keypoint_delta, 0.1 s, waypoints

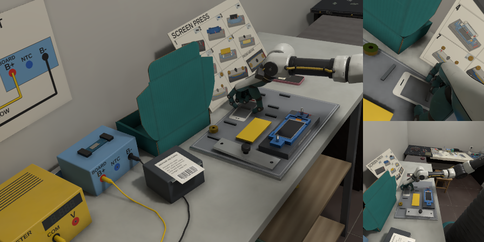R 119 757 1238, -10 99 -12, -82 -1 58, 35, tips 15 12 111, 15 82 112, 7 43 74, -10 40 66, -21 39 60. Base. Camera 771, -6 53 85, 99 12 0

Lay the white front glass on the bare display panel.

R500502500497500502504500497t500501500i501499501m500500500r500500499l499500499 B500500500
